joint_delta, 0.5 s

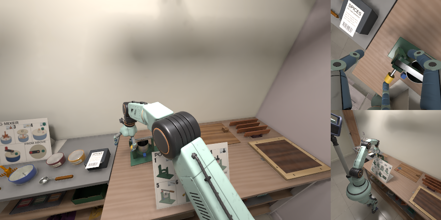R joints -27 45 61 12 64 105, 568 350 193, 0 25 -97, 13 -96 -25, 110, tips 0 -63 147, 54 31 147, -55 31 147. Torso joints 316. Base. Camera 58 195 731, 84 -14 -53, -17 -99 0

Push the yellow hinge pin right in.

R498502504500493504497t500502500i498500500m502500500 B500500500
